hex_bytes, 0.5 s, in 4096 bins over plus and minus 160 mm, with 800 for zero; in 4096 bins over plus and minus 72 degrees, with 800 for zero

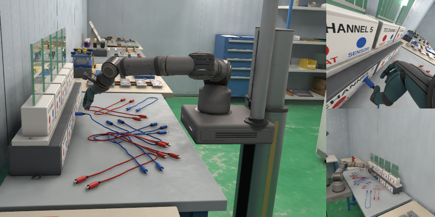R -280 380 1351, -34 92 -18, -35 6 94, 13, tips 14 21 91, 14 57 92, 5 36 58. Base. Camera 439, 1 26 97, 100 -5 0

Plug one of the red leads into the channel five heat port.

5FB7EF5EFA9065A52BD787FF80C800800800800800801818800800800
